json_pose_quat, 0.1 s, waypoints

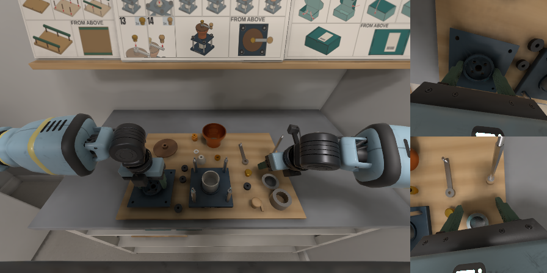R 467 -238 909, 43 6 -90, 14 -99 0, 74. L 402 176 891, 0 0 -100, 1 -100 0, 68. Base. Head 0 46. Camera 177 0 1351, 70 0 -72, 0 -100 0
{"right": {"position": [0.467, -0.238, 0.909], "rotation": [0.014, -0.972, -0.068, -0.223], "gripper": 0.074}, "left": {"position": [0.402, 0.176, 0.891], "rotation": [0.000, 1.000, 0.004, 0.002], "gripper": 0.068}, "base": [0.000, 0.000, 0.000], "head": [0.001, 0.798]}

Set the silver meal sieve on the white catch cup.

{"right": {"position": [0.467, -0.237, 0.910]}, "left": {"position": [0.403, 0.176, 0.892], "rotation": [0.001, 1.000, 0.004, 0.006], "gripper": 0.058}, "head": [0.001, 0.796]}
